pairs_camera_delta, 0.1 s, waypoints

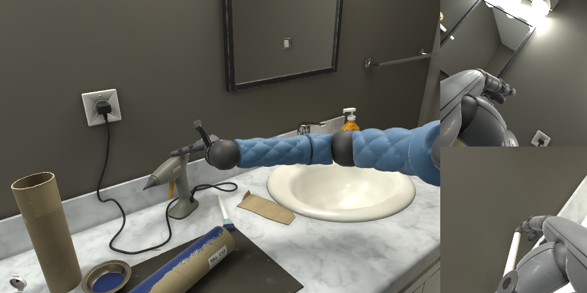R -82 16 908, -74 25 63, 54 -34 77, 96, tips 38 -30 112, 30 118 115, 6 122 114, -20 122 111. L -134 66 159, 13 -35 93, 91 40 2, 96, tips 17 13 122, 29 -106 124, 6 -107 125, -18 -107 121. Camera 515, -5 -93 -37

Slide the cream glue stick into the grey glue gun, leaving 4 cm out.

R: position x=+1 y=+18 z=+8 rotation rx=+2.1 ry=+1.2 rz=-3.0 thumb thumb_x=-19 thumb_y=+0 thumb_z=+1 index index_x=+0 index_y=+4 index_z=-2 middle middle_x=+0 middle_y=+0 middle_z=+0 ring ring_x=+0 ring_y=+0 ring_z=+0 | L: position x=-1 y=-1 z=+2 rotation rx=-0.1 ry=+0.0 rz=+0.0
